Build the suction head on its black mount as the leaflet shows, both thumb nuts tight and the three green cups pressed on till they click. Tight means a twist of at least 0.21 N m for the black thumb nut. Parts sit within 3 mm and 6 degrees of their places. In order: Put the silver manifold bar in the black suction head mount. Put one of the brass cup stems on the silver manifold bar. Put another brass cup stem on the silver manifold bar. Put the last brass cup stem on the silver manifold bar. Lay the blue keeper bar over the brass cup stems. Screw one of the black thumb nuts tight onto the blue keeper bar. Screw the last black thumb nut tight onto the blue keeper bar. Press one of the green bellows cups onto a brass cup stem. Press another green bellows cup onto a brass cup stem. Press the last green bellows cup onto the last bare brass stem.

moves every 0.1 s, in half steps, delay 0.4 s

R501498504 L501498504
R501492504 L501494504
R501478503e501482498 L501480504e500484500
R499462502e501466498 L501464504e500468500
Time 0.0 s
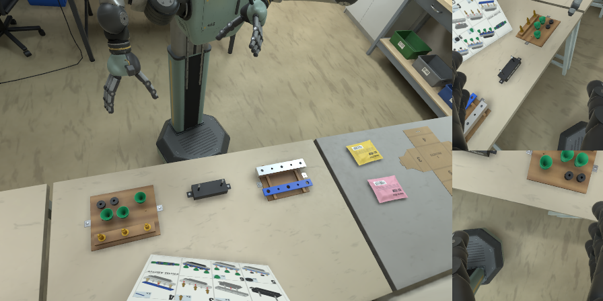C557 R445659391514591461416490446126t500425645i523574647m500574647r477574647e379594468 L525628440456554429428526564126t500576645i523426647m500426647r477426647e628602502

R499452504e501458498 L501450504e500456500
R501452504e501458498 L501452504e500458500
R501454503e501458498 L499456502e500460500
R501460503e501460498 L499460502e500462500
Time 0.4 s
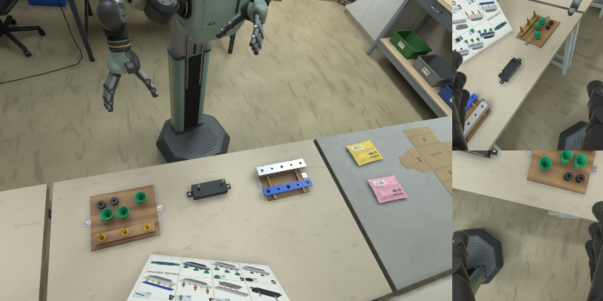C557 R445655391514591461416490446126t500425645i523574647m500574647r477574647e379590468 L525624440456554429428526564126t500576645i523426647m500426647r477426647e628598503

R501466503e499464497 L501466503e501466498
R501478504e497470495 L501480504e503476497
hold
hold
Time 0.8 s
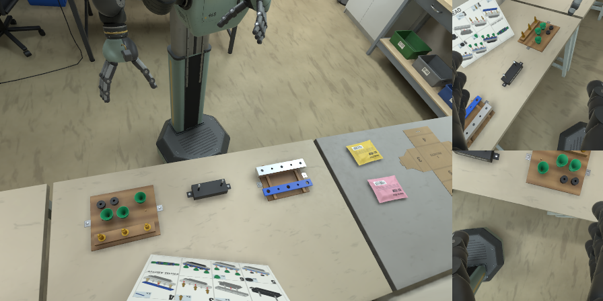C557 R445645391514591461416490446126t500425645i523574647m500574647r477574647e379581468 L525614440456554429428526564126t500576645i523426647m500426647r477426647e628589503

hold
hold
hold
B502497497
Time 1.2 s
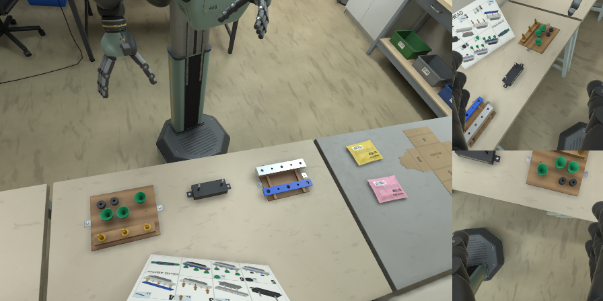C557 R445643391514591461416490446126t500425645i523574647m500574647r477574647e379577468 L525612440456554429428525564126t500576645i523426647m500426647r477426647e628586502

B508489489
B515478477
B522467465
B528458457
B532451450
